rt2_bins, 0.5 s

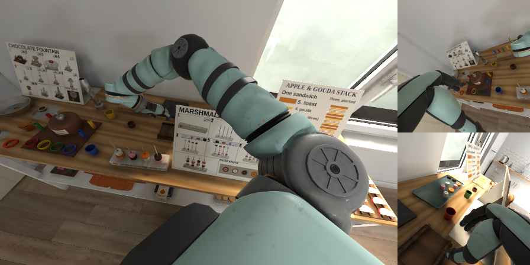R 543 -209 165, 23 -21 -95, -68 -74 0, 44, tips 13 11 104, 17 68 105, 4 68 105. L 415 147 518, 0 0 -100, -100 0 0, 81, tips 13 10 103, 18 -89 104, 3 -90 105. Base. Head -39 47. Camera 109 -49 606, 46 -43 -78, -62 -78 7

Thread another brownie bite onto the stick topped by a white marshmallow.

0 137 33 111 129 129 103 114 128 128 128 128 128 128 128 128 128 128 127 128 128 128 128 0 128 128 128 128 128 128 128 128 128 128 128 128 128 128
